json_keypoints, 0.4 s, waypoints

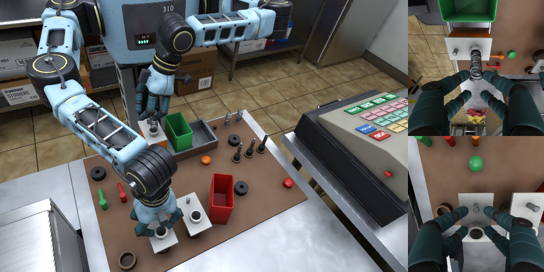R 626 -197 119, -1 0 -100, 0 100 0, 22, tips 19 -19 131, 19 20 131, -19 21 131, -19 -21 131. L 380 -128 229, 0 -37 -93, 100 0 0, 18, tips 19 17 131, 19 -17 131, -19 -15 131, -19 16 131. Base. Camera 862 -257 703, -55 36 -75, 46 88 9
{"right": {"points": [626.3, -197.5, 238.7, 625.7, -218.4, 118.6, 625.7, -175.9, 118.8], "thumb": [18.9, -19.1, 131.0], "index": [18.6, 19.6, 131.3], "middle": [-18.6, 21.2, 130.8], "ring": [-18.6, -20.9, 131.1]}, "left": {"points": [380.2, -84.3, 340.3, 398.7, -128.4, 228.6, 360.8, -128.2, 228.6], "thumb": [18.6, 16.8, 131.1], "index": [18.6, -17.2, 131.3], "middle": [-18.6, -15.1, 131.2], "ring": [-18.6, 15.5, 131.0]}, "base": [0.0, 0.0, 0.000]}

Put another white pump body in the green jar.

{"right": {"points": [625.8, -197.0, 235.2, 625.3, -206.6, 115.2, 625.3, -186.6, 115.2], "thumb": [18.9, 6.0, 117.6], "index": [18.6, -18.5, 108.2], "middle": [-18.6, -17.9, 108.3], "ring": [-18.6, 18.1, 107.5]}, "left": {"points": [379.5, -83.7, 332.7, 396.3, -128.1, 221.1, 362.4, -128.0, 221.1], "thumb": [18.6, 15.5, 130.8], "index": [18.6, -14.6, 130.0], "middle": [-18.6, -14.4, 130.4], "ring": [-18.6, 15.6, 130.9]}, "base": [0.0, -0.1, 0.000]}
